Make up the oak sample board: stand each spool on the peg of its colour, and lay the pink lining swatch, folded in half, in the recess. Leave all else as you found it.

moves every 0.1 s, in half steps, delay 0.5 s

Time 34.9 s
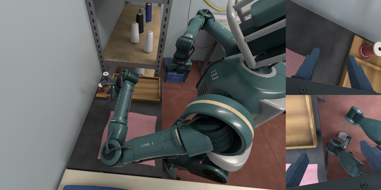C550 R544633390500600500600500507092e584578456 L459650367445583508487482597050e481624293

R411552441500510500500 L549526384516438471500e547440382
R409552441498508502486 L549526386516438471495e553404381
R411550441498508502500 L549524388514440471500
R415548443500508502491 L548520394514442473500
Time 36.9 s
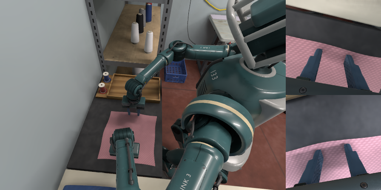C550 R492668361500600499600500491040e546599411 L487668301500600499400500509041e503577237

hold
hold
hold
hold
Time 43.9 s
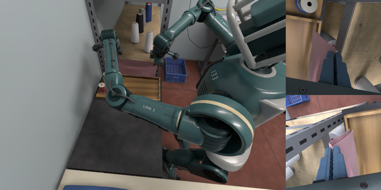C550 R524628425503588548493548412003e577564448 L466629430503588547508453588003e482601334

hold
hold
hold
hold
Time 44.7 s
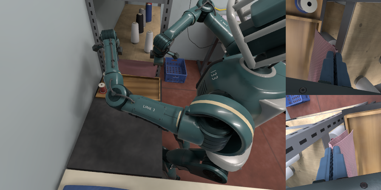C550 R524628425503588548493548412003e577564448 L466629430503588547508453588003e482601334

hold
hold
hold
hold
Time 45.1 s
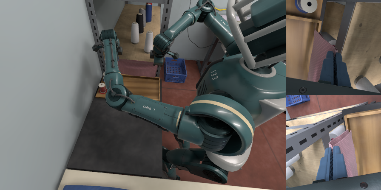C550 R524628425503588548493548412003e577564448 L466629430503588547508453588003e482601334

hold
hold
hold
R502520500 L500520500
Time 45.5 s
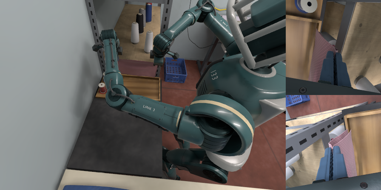C550 R524628425503588548493548412003e577564448 L466629430503588547508453588003e482601334

R502542496 L502542496502500500500
R501556486 L501558488
R500558474 L498558476
R499554462 L497554464
R498550454 L494550454
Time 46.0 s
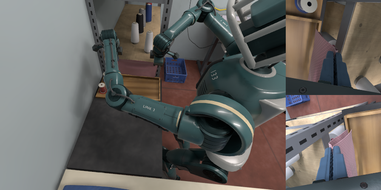C550 R524628425503588548493548412003e577564448 L466629430503588547508453588003e482601334

R496544450 L494546450
R496544448 L496544448
R498544446 L496542448
R498542446 L494542448
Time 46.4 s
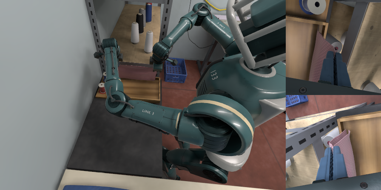C550 R524638423504588548493548412003e573569447 L466640427503588548508452587003e481607330

R498540448 L494542448
R496538452 L494538450
R496532456 L495532458
R499528462 L495526464
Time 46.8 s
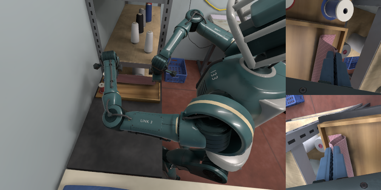C550 R523648413504588548493548413003e565575442 L466650417503588548507452587003e480614319

R499524466 L495524466
R499520468 L497520468
R498512480 L496512480
hold
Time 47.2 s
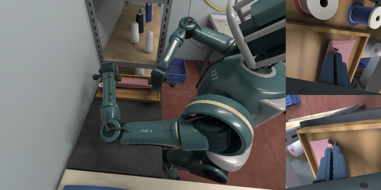C550 R522657402504588548493548413003e558581434 L465658407503588548507452587003e479619308

hold
hold
R502496500498500500514 L498494502500500500514
R502490502498500500519 L498488504500500500519
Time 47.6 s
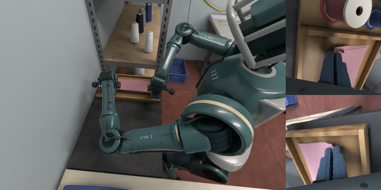C550 R522662394504588548493548413003e553586428 L464664399503588548507452588003e480622300

R500480498 L500480500
R497472490500500500508 L501472490500500500511
R496460480 L498460478
R498450470500500502505 L500450470500500500505
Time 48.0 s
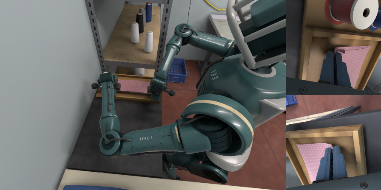C550 R522663394504588548493548413003e553586428 L464664399504588548507452588003e480622300

R499446460498502500500 L499446458496500500500
R498446450496500500508 L500446448494500500508
R499446434492500501500 L501446434490500501500
R500444422488500501508 L502446422488500501508
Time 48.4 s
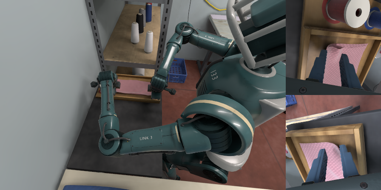C550 R522658393503588547493547412024e553583428 L464659397503588548507452588025e478620298

R501444418486500501500e486462453 L501444416486502501500
R502446422488500501505e490450451 L501446418486502499504
R501454434490500501500e493462458 L500454432488500499500
R500466450492500499500 L500466448492500501500
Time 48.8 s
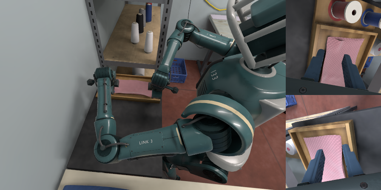C550 R522648385503589545492546411037e552579425 L463649390503589546508454589038e477616293

R500482472 L500482472496500500500
R501494490498500500500
hold
hold
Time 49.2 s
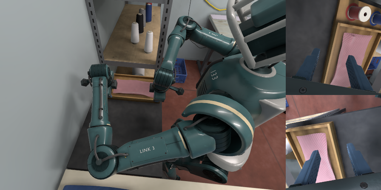C550 R522635366502593537492537407050e549570413 L464636371502593537508463593050e477607280

hold
hold
L500500500
hold
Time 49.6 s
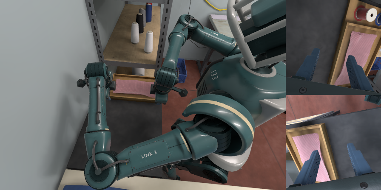C550 R522632361502594534492534406050e548569411 L464633366502594534508466593050e477606277

hold
hold
hold
hold
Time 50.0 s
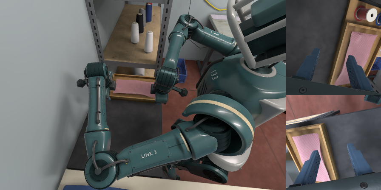C550 R522632361502594534492534406050e548569411 L464633366502594534508466594050e477606277

hold
hold
hold
hold
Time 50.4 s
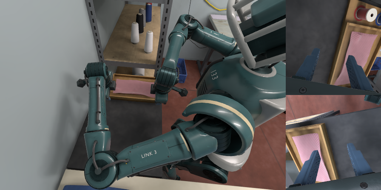C550 R522632361502594534492534406050e548569411 L464633366502594534508466594050e477606277

done
